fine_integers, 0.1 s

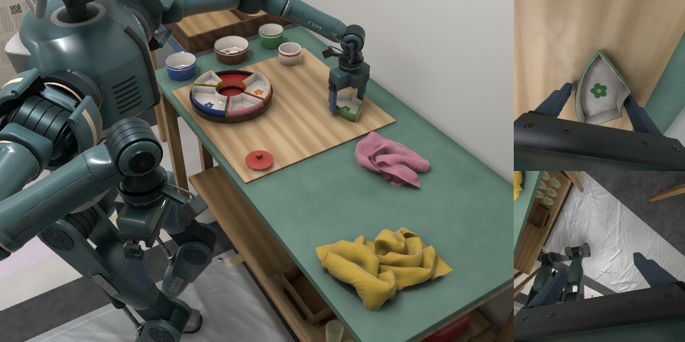R 304 -372 328, 0 0 -100, 0 -100 0, 110. L 524 478 36, 0 -1 -100, 73 68 -1, 90. Base. Camera 598 -861 994, -19 71 -68, 97 23 -3
30408,-37223,32809,31413,2,1,11000,52441,47785,3551,12503,28794,-156,8963,0,0,0

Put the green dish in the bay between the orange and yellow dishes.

30405,-37219,32813,31412,3,1,11000,52411,47769,3582,12503,28795,-155,6163,-12,-8,0
